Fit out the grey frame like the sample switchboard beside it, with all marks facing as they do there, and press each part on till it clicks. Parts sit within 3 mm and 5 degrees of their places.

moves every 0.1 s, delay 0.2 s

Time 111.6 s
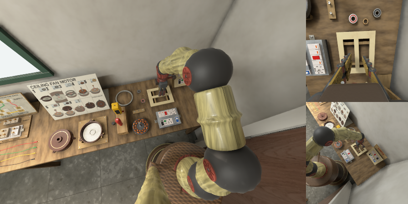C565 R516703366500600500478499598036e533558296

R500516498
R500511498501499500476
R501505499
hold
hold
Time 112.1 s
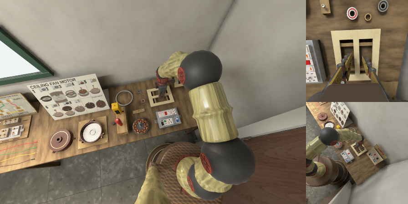C565 R516714365500600500478500598036e532564300

hold
hold
hold
hold
R500498498500500500504
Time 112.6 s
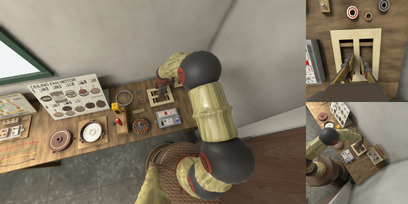C565 R516715365500600500477500597019e532565301

hold
hold
R501498499
hold
hold
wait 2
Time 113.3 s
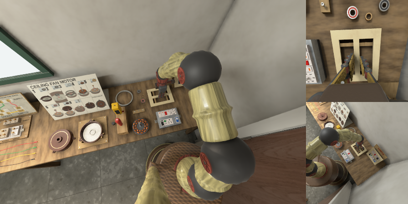C565 R516715365500600500477500597019e532565301

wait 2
R501487497
R502475493
R505466483
R509466469
R513471457
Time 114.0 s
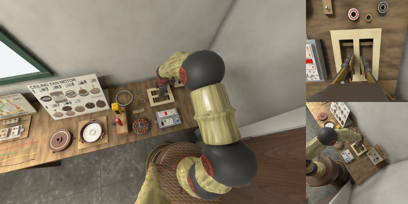C565 R516712364500600501477499597019e533561297

R516479448
R517487444499501500500
R517493444
R516498447
R514502452
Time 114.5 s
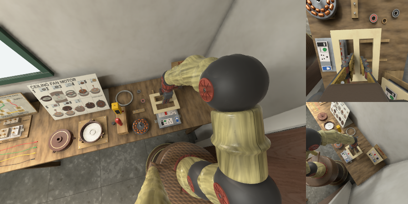C565 R522698345500600502478498597019e538546277

R511508463
R508514473
R504515485
R502513493
R501507497
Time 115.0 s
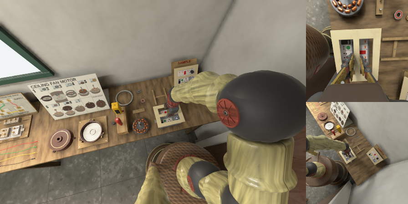C565 R529702320500600501478499598019e541543267

R501501498
hold
hold
R500500499
R499502500
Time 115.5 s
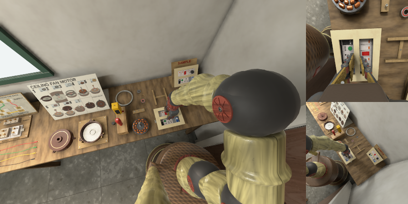C565 R530706318500600500478500598019e541545269

R499502499
R500502499
R501502499
R501502499
R500502499
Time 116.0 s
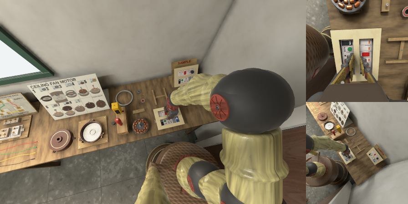C565 R529707318500600500478500598019e540546270

R500502498
hold
hold
hold
hold
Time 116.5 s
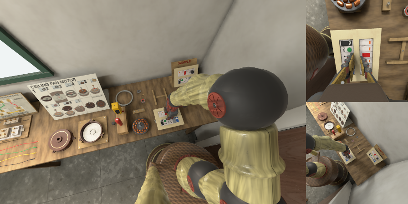C565 R529709318500600501478499598019e540547271

R501499499500500500510
R501499499500500500509
hold
hold
hold
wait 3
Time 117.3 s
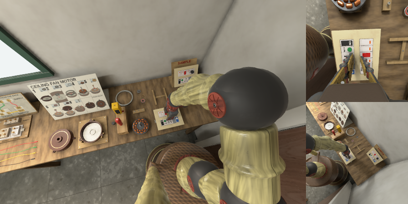C565 R529709318500600500478500598028e540547272

R500498499
R500496499
R500495500500500500472
hold
hold
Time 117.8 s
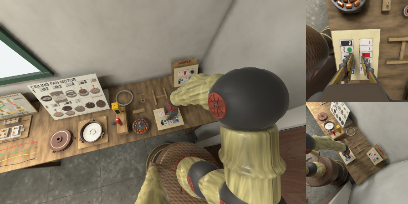C565 R529708318500600500478500598028e540546271

hold
hold
hold
hold
hold
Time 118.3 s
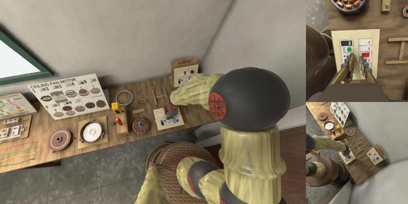C565 R529708318500600500478500598015e540546271

hold
hold
R501500498
R501503498
R501506499
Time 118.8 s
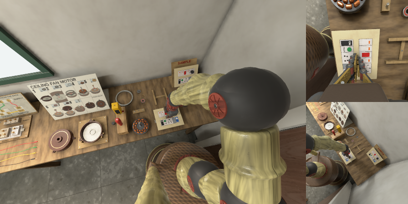C565 R529708318500600500478500598000e540546271

R500508500
R500509499
R500512498
R500516498
R500519498
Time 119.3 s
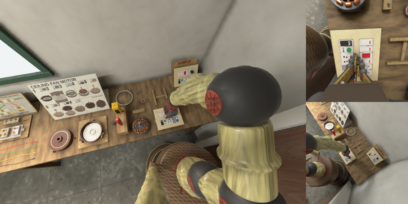C565 R529711319500600500478500598000e539548274

R500519499
R500520499
hold
hold
R500513499
R500507499
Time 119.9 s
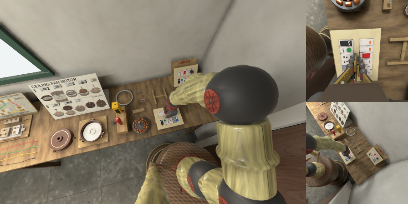C565 R529711320500600501478499598000e539549276

R500500499
R500494499
R500493499
hold
hold
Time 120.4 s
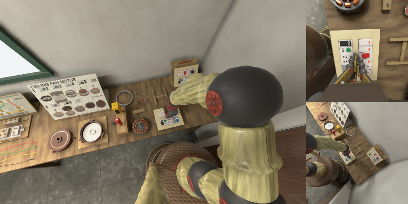C565 R529710318500600500478500598000e539547273

R501498498
hold
Re508518469
hold
Re507519467
R501498498
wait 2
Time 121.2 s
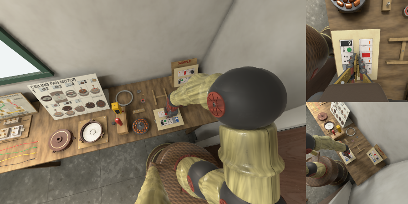C565 R529709318500600500478500598000e540547272

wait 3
R500496498501500500540
R500485496
R497474491500501500500
R488470480500505500500
R478473470500511500500
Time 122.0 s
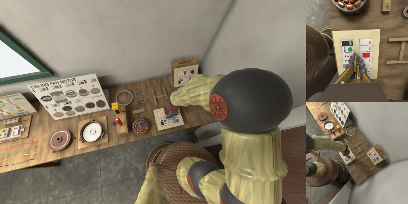C565 R529708317500600501478499598000e540545269

R470480465500520500500
R464487465500528500500
R460493467499532500500
R459496470499532501500
R457497472500532501500
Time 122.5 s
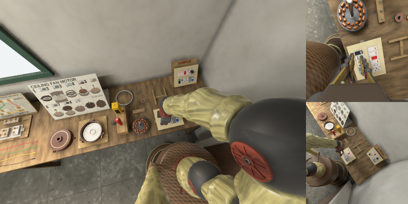C565 R518695305501600502501498600019e539537252

R456497473500533501500
R454498476500533501500
R453499479500532502500
R453499481500533502500
R453499484500533502500
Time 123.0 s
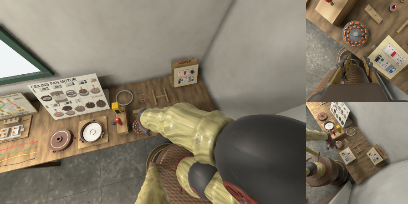C565 R492693289503600502563496577040e532537247

R453499487500533502500
R453500490500534501500
R453500494501535501500
R454501498501534501500
R467501500500525502500
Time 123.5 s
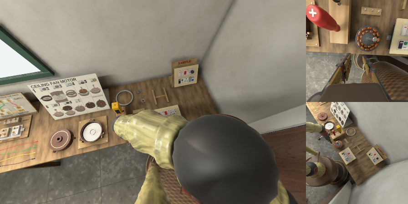C565 R467693282503600502597496526040e519541248

R486500500500512502500
Re518525491
hold
hold
hold
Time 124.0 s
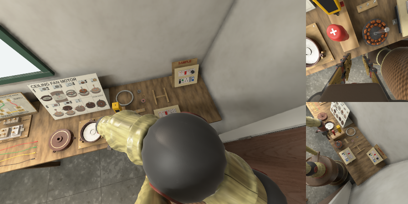C565 R454694282503600502599497489040e511544250

hold
hold
R501499499
hold
hold
R501499499
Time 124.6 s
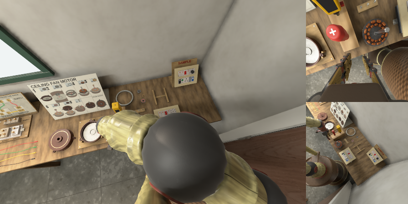C565 R453694282503600502599498490040e511544250

R501499500 B500500501
R503499502500501500500 B500500504
R504499504 B500500507
R505498505500502500500 B500500510
R506498507500503500500 B500500513
R507498509500503500500 B500500515
R508499510501503500500 B500500517
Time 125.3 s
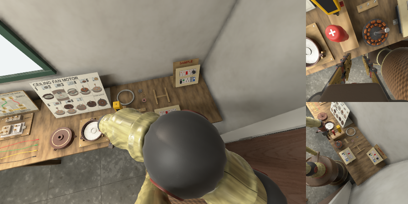C565 R454694283503600502599498488040e511544251

R509499511501504500500 B500500519
R510498511500504500500 B500500521
R511498512500504499500 B500500522
R511499512501504499500 B500500523
R511499513501505500500 B500500523
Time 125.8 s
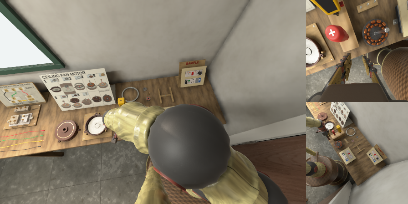C565 R459694290503600501598498481040e513544254

R511498512500505500500 B500500522
R511498511500504500500 B500500521
R511498510500504500500 B500500520
R510498509501504500500 B500500519
R509498508501503500500 B500500517
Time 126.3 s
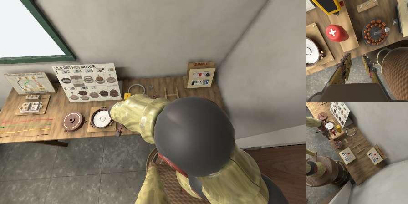C565 R465694297503600501596497473040e515544256

R508499507500502500500 B500500515
R507499505500502500500 B500500512
R506498504 B500500509
R504498502501501500500 B500500506
R502498500500501500500 B500500504
